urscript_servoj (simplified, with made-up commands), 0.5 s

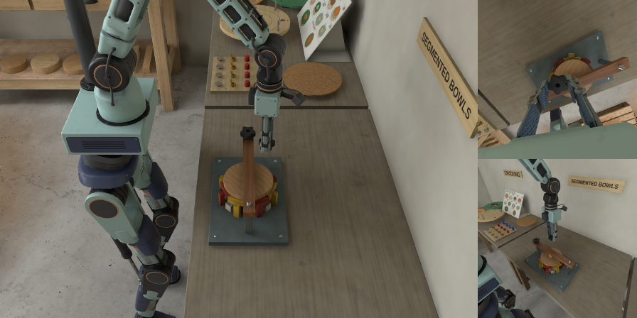R joints 3 20 -10 118 5 42 -6, 437 -82 204, 1 0 -100, -18 -98 0, 41. Torso joints 440. Base. Camera 367 -1033 1042, -1 72 -69, 100 0 0
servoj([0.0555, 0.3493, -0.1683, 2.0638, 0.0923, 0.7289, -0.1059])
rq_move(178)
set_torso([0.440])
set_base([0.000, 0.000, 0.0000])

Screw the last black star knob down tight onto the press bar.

servoj([0.3581, 0.3699, -0.1407, 1.9907, 0.0752, 0.7745, -0.7360])
rq_move(197)
set_base([0.000, 0.000, -0.0001])
